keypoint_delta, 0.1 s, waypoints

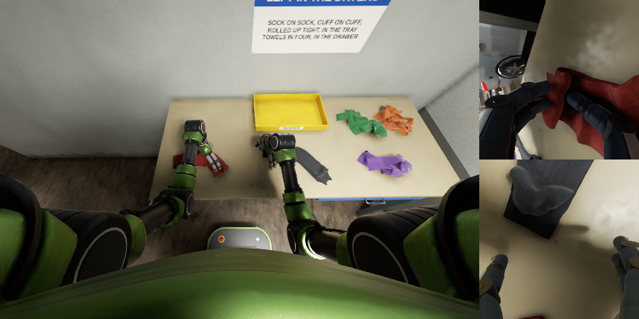R 131 796 427, 0 100 0, 51 0 -86, 126, tips 0 -75 145, 12 74 147, -12 74 147. L -121 821 367, 46 62 -63, -37 78 50, 19, tips 0 19 145, 12 -17 147, -12 -17 147. Base. Head 0 63. Camera 1674, 0 89 45, 100 0 0

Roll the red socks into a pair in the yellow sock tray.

R501500500t500500500i500500500m500500500 L502499498497503502501495498t500502500i500500499m500500500 B501500500 E500500
